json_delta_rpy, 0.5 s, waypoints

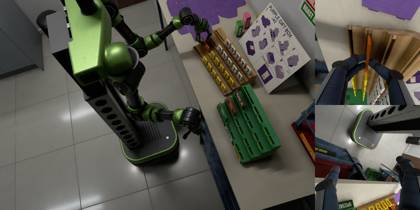R 279 -346 925, -17 46 -87, -52 71 48, 126, tips 0 -75 146, 12 74 147, -12 74 147. L 574 132 944, 10 -27 -96, 99 9 8, 1, tips 0 9 145, 12 -9 146, -12 -9 146. Base. Camera 150 -831 2210, 1 46 -89, 94 -30 -15

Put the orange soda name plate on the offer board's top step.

{"right": {"position": {"x": -0.1, "y": 0.1, "z": 0.1}, "rotation": {"roll": -0.1, "pitch": 0.0, "yaw": 0.0}, "middle": {"middle_x": 0.0, "middle_y": -0.1, "middle_z": 0.0}}, "left": {"position": {"x": -0.7, "y": -0.6, "z": 22.6}, "grip": 0.00, "thumb": {"thumb_x": 0.0, "thumb_y": -11.8, "thumb_z": -5.7}, "index": {"index_x": 0.0, "index_y": 9.9, "index_z": -4.3}, "middle": {"middle_x": 0.0, "middle_y": 10.7, "middle_z": -4.6}}}
